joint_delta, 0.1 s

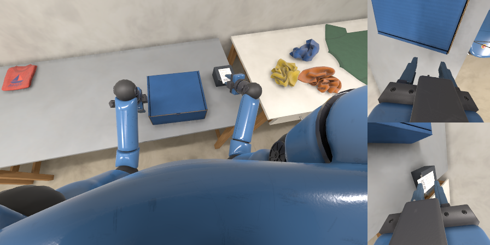R joints 26 1 110 26 -63 -117, 574 -362 973, 80 4 -59, 59 -3 80, 30. L joints -15 8 119 -3 -110 -80, 500 117 988, 31 -2 -95, -95 6 -31, 57. Torso joints 727. Base. Camera 88 -12 1629, 39 -8 -92, -20 -98 0

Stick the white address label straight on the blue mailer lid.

R548475476564558411500 L526506491507504478500 B500500500
